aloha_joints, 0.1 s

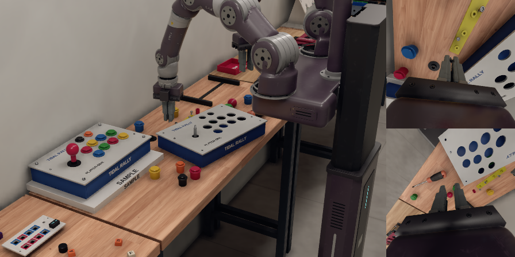R joints -17 4 21 135 0 20 50, 290 -121 219, 0 0 -100, 55 83 0, 21. L joints -14 54 14 87 1 25 117, 487 83 64, 0 -1 -100, -97 -24 0, 8. Torso joints 834. Base. Camera -485 1558 893, 46 -77 -44, -86 -51 -1
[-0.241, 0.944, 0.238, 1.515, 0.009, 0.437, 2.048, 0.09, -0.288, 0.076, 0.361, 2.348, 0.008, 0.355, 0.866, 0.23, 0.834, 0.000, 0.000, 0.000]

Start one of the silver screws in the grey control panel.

[-0.213, 0.801, 0.242, 1.625, -0.007, 0.478, 2.131, 0.00, -0.289, 0.075, 0.361, 2.349, 0.007, 0.355, 0.867, 0.23, 0.834, 0.000, 0.000, 0.000]
